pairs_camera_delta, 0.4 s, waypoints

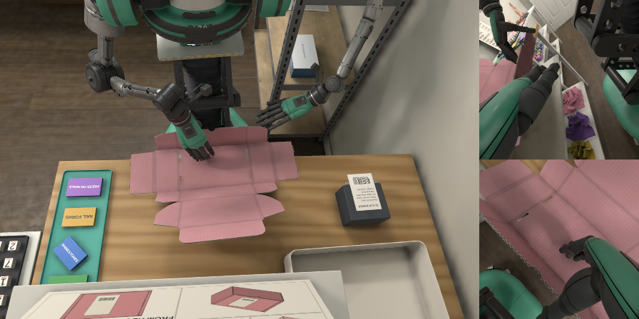R -119 -71 991, 7 3 100, 43 90 -5, 96, tips 15 -13 123, 21 106 124, 4 106 125, -13 107 121, -28 105 102. L 155 -143 1095, -21 47 85, 95 -11 30, 29, tips 55 -104 74, 27 -143 96, 4 -153 102, -18 -144 97, -40 -123 85. Base. Camera 1696, 5 -43 -90

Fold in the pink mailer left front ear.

R: position x=-4 y=+21 z=+12 rotation rx=+0.3 ry=-2.4 rz=-5.0 thumb thumb_x=+0 thumb_y=+0 thumb_z=+0 index index_x=+0 index_y=+0 index_z=+0 middle middle_x=+0 middle_y=+0 middle_z=+0 ring ring_x=+0 ring_y=+0 ring_z=+0 little little_x=+0 little_y=+0 little_z=+0 | L: position x=+0 y=+0 z=+0 grip=+1 thumb thumb_x=+0 thumb_y=+0 thumb_z=+0 index index_x=+0 index_y=+0 index_z=+0 middle middle_x=+0 middle_y=-1 middle_z=+0 ring ring_x=+0 ring_y=+0 ring_z=+0 | base forward=+0 left=+0 turn_left=+0.0
